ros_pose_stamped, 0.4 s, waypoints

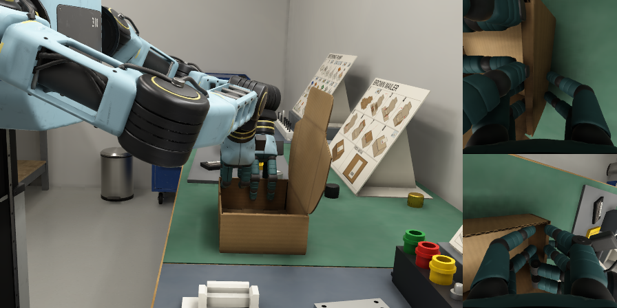R 381 143 78, -11 55 -83, -16 81 56, 12, tips 18 -14 131, 19 14 131, -19 14 131, -19 -14 131. L 442 169 32, 6 -36 -93, -16 92 -36, 9, tips 18 17 130, 19 -8 126, -19 -9 127, -19 14 129. Base. Camera 458 -860 357, -8 97 -22, 99 9 4
right_pose: {position: {x: 0.3812, y: 0.1426, z: 0.0775}, orientation: {x: 0.091, y: -0.951, z: -0.293, w: 0.029}}
right_gripper: {position: 0.0117}
right_thumb: {thumb_x: 0.0184, thumb_y: -0.0139, thumb_z: 0.1310}
right_index: {index_x: 0.0186, index_y: 0.0140, index_z: 0.1313}
right_middle: {middle_x: -0.0186, middle_y: 0.0136, middle_z: 0.1312}
right_ring: {ring_x: -0.0186, ring_y: -0.0135, ring_z: 0.1311}
left_pose: {position: {x: 0.4418, y: 0.1686, z: 0.0325}, orientation: {x: -0.084, y: 0.979, z: -0.183, w: 0.017}}
left_gripper: {position: 0.0087}
left_thumb: {thumb_x: 0.0182, thumb_y: 0.0167, thumb_z: 0.1300}
left_index: {index_x: 0.0186, index_y: -0.0081, index_z: 0.1265}
left_middle: {middle_x: -0.0186, middle_y: -0.0095, middle_z: 0.1274}
left_ring: {ring_x: -0.0186, ring_y: 0.0142, ring_z: 0.1291}
base: {forward: 0.0000, left: 0.0000, turn_left: 0.000}

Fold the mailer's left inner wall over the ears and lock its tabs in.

right_pose: {position: {x: 0.3818, y: 0.1415, z: 0.0743}, orientation: {x: 0.091, y: -0.951, z: -0.293, w: 0.028}}
right_gripper: {position: 0.0109}
right_thumb: {thumb_x: 0.0184, thumb_y: -0.0141, thumb_z: 0.1311}
right_index: {index_x: 0.0186, index_y: 0.0131, index_z: 0.1305}
right_middle: {middle_x: -0.0186, middle_y: 0.0128, middle_z: 0.1304}
right_ring: {ring_x: -0.0186, ring_y: -0.0139, ring_z: 0.1313}
left_pose: {position: {x: 0.4419, y: 0.1677, z: 0.0308}, orientation: {x: -0.083, y: 0.979, z: -0.185, w: 0.016}}
left_gripper: {position: 0.0000}
left_thumb: {thumb_x: 0.0182, thumb_y: 0.0077, thumb_z: 0.1270}
left_index: {index_x: 0.0186, index_y: 0.0109, index_z: 0.1155}
left_middle: {middle_x: -0.0176, middle_y: 0.0073, middle_z: 0.1181}
left_ring: {ring_x: -0.0186, ring_y: 0.0002, ring_z: 0.1241}
base: {forward: -0.0001, left: 0.0001, turn_left: 0.001}
